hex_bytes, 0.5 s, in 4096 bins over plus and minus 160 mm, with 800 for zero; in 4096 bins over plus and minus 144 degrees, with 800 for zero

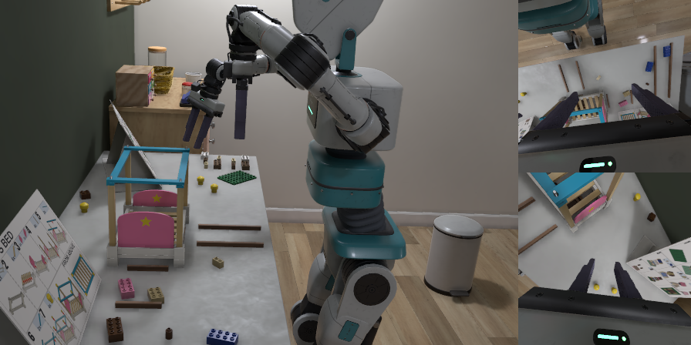R -195 543 1834, -30 95 -2, -72 -21 67, 48. L -27 354 1351, 0 100 0, 3 0 -100, 128. Base. Camera 772, 2 33 94, 100 -6 0

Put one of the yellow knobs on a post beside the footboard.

4587E8AD58617D46F5A0E800800800800800800000800800800
